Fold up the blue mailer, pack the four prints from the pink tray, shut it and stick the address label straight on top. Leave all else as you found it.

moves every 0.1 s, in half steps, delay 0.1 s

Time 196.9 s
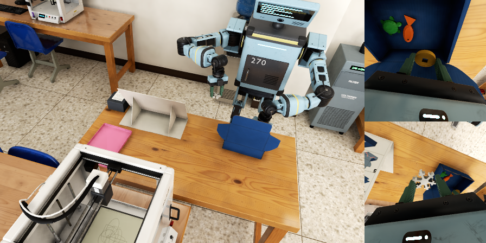C544 R568745561505599484596500529050e517703629 L624788506485596477583500444050e707719534

L500592500
L500574500
L499552498
L501540502
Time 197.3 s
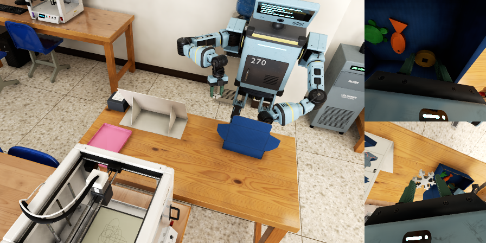C544 R568745561505599484596500529050e517703629 L624803505485596478583500444050e704726537

L501520502
hold
L500502500
hold
L500502500500500500512
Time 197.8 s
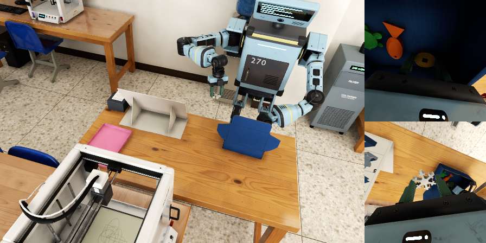C544 R568745561505599484596500529050e517703629 L624807506485596477583500444050e703729538

hold
hold
hold
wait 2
R532518476 L501456502
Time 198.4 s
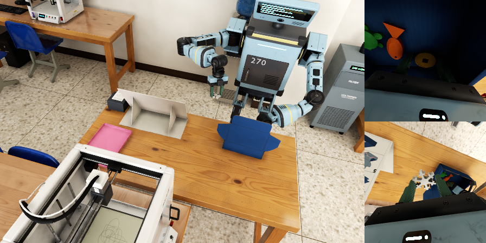C544 R568745561505599484596500529050e517703629 L624807506485596477583500444062e703729538

R564534451 L501410504e522452478
R579542441 L505390502e527440474
R577542442 L512398504500502500497e531446479
R576544444 L522418507501512502500
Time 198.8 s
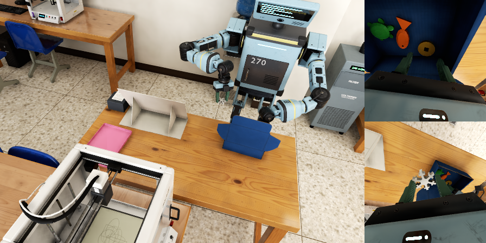C544 R581752551505599484596499529050e525709612 L625789506484596477583500444061e709718533

R575540443 L534436505501524504497
R578540444 L546458503502530506500
R581540445498502501500 L549468500502534506497
R582540449498504501500 L553476501502536506500
